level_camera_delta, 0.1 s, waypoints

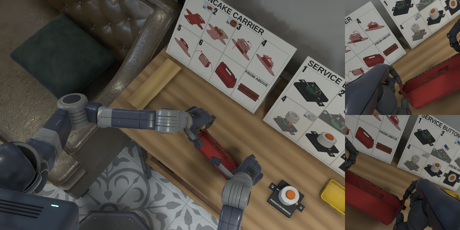R 226 1208 295, -14 98 16, 75 0 66, 21, tips 16 21 107, 17 70 108, 7 45 62, -10 43 56, -22 42 51. L 112 1210 423, 12 98 -13, -75 0 -67, 22, tips 16 -21 107, 17 -70 108, 6 -45 63, -10 -43 55, -22 -42 51. Base. Camera 1291, 1 93 37, 100 -1 0

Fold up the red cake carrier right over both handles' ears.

R500499499500500500518t498486511i498515510m500499506r500499504l500499503 L500500500500500500516t499513510i499488508m500502507r500502504l500501503 B500500500
